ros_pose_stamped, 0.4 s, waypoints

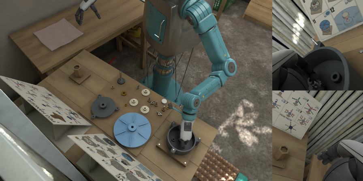R 476 -158 311, 0 0 -100, 100 0 0, 96, tips 15 -12 123, 21 106 124, 4 106 125. L 337 614 48, 5 4 -100, -51 -86 -6, 4, tips 18 -32 107, 18 -59 108, 6 -44 63. Camera 709 821 973, -28 -51 -81, -88 48 1
right_pose: {position: {x: 0.4755, y: -0.1585, z: 0.3107}, orientation: {x: 0.707, y: 0.707, z: 0.000, w: 0.000}}
right_gripper: {position: 0.0960}
right_thumb: {thumb_x: 0.0150, thumb_y: -0.0120, thumb_z: 0.1231}
right_index: {index_x: 0.0212, index_y: 0.1056, index_z: 0.1243}
right_middle: {middle_x: 0.0040, middle_y: 0.1063, middle_z: 0.1253}
left_pose: {position: {x: 0.3367, y: 0.6145, z: 0.0481}, orientation: {x: -0.964, y: 0.265, z: -0.019, w: 0.028}}
left_gripper: {position: 0.0040}
left_thumb: {thumb_x: 0.0177, thumb_y: -0.0325, thumb_z: 0.1065}
left_index: {index_x: 0.0182, index_y: -0.0591, index_z: 0.1082}
left_middle: {middle_x: 0.0062, middle_y: -0.0440, middle_z: 0.0633}

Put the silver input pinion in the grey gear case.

right_pose: {position: {x: 0.4755, y: -0.1585, z: 0.3107}, orientation: {x: 0.708, y: 0.707, z: 0.000, w: 0.000}}
left_pose: {position: {x: 0.3366, y: 0.6145, z: 0.0491}, orientation: {x: -0.964, y: 0.265, z: -0.019, w: 0.028}}
left_gripper: {position: 0.0048}
left_thumb: {thumb_x: 0.0177, thumb_y: -0.0315, thumb_z: 0.1066}
left_index: {index_x: 0.0182, index_y: -0.0602, index_z: 0.1083}
left_middle: {middle_x: 0.0062, middle_y: -0.0440, middle_z: 0.0632}
